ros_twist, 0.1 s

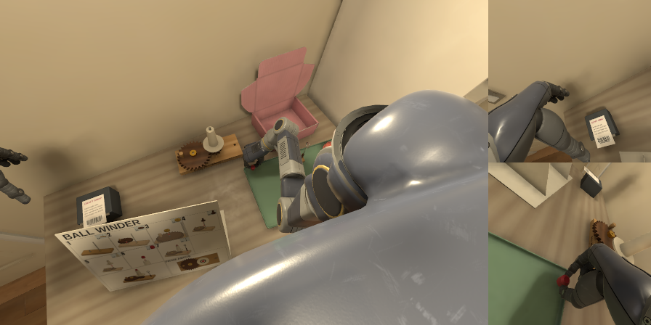R 388 -274 45, 0 0 -100, 37 93 0, 7, tips 16 30 124, 16 60 125, 7 44 67, -10 41 59, -21 40 54. L 509 289 390, 0 0 -100, -100 0 0, 96, tips 15 12 123, 21 -106 124, 4 -106 125, -13 -107 122, -28 -104 102. Base. Head -33 62. Camera 88 -35 795, 39 -26 -88, -55 -84 0

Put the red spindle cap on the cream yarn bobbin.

right_twist: {linear: {x: 0.027, y: 0.118, z: 0.200}, angular: {x: -0.01, y: -0.01, z: -0.18}}
right_gripper: {position: 0.000}
right_thumb: {thumb_x: 0.000, thumb_y: 0.000, thumb_z: 0.000}
right_index: {index_x: 0.000, index_y: 0.000, index_z: 0.000}
right_middle: {middle_x: 0.000, middle_y: 0.000, middle_z: 0.000}
right_ring: {ring_x: 0.000, ring_y: 0.000, ring_z: 0.000}
right_little: {little_x: 0.000, little_y: 0.000, little_z: 0.000}
left_twist: {linear: {x: 0.000, y: 0.000, z: 0.000}, angular: {x: 0.00, y: 0.00, z: 0.00}}
left_gripper: {position: 0.096}
left_thumb: {thumb_x: 0.000, thumb_y: 0.000, thumb_z: 0.000}
left_index: {index_x: 0.000, index_y: 0.000, index_z: 0.000}
left_middle: {middle_x: 0.000, middle_y: 0.000, middle_z: 0.000}
left_ring: {ring_x: 0.000, ring_y: 0.000, ring_z: 0.000}
left_little: {little_x: 0.000, little_y: 0.000, little_z: 0.000}
cmd_vel: {linear: {x: 0.000, y: 0.000}, angular: {z: 0.00}}
head: {pan: 0.00, tilt: 0.00}
